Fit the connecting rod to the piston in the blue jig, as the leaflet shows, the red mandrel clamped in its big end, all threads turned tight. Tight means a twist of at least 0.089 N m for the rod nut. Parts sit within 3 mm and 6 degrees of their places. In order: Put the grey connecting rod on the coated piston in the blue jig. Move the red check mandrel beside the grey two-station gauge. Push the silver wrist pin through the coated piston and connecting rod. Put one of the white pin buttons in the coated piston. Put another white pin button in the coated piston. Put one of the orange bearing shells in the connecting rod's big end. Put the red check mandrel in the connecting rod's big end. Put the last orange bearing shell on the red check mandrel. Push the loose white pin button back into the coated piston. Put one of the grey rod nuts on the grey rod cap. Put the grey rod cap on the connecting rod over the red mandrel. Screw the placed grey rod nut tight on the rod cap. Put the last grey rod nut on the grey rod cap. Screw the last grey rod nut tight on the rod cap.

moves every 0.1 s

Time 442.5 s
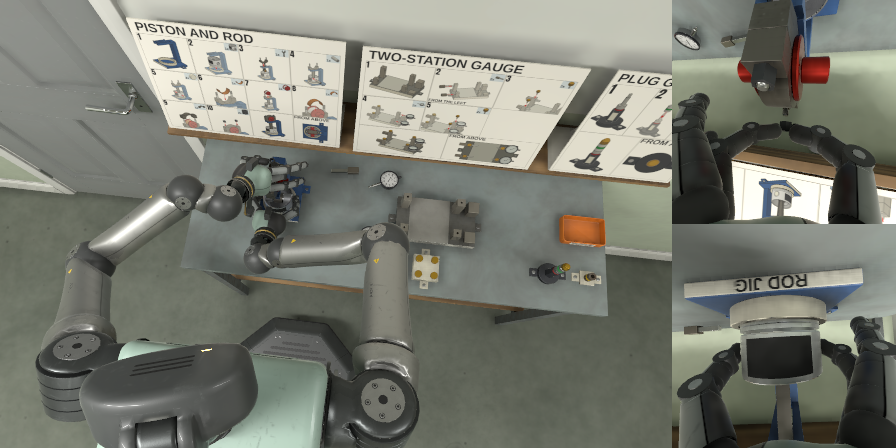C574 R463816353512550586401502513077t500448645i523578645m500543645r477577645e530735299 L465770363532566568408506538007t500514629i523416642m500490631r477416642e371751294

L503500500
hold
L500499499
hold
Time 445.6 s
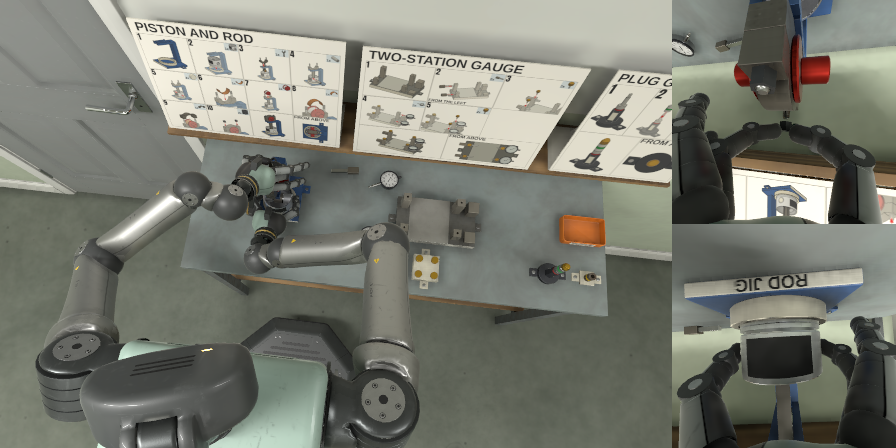C574 R463816353512550586401502513077t500448645i523578645m500543645r477577645e530735299 L466772363529567568408502538007t500514629i523416642m500490631r477416642e374751296

L500502498
L500501498
L501501498
Lm500507496
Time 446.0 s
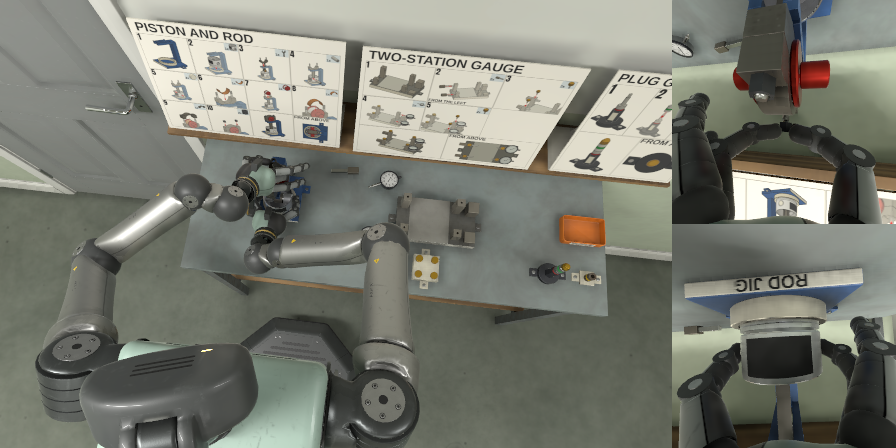C574 R463816353512550586401502513077t500448645i523578645m500543645r477577645e530735299 L465772363529567569407502538007t500514629i523416642m500490631r477416642e373751295

Li500502501m500508496r500502501
Lt500495497i500504502m500509495r500504502
Lt500494497i500505502r500505502
Lt500495497i500504502r500504502
Lt500494497i500503502r500503501
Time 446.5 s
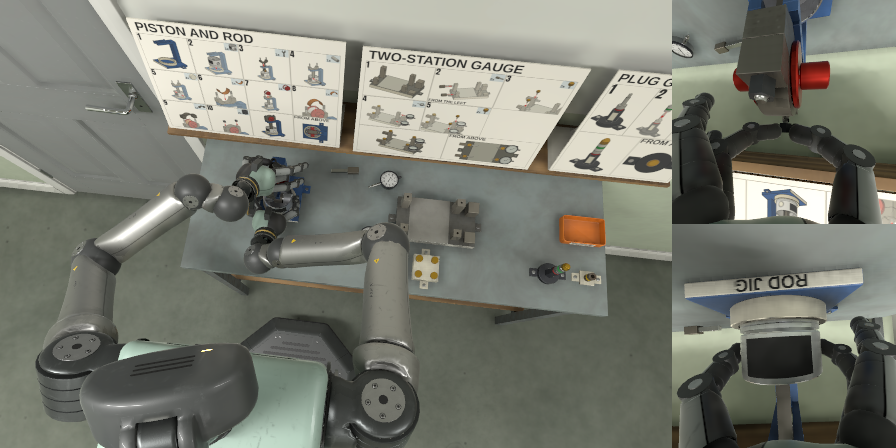C574 R463816353512550586401502513077t500448645i523578645m500543645r477577645e530735299 L465772363529567569407501538007t500514629i523420644m500490631r477420644e373751295

Lt500494496m500510494r500502501
Lt500493496m500511493
hold
L501499499501500500500i500501500
L501498499502500500500
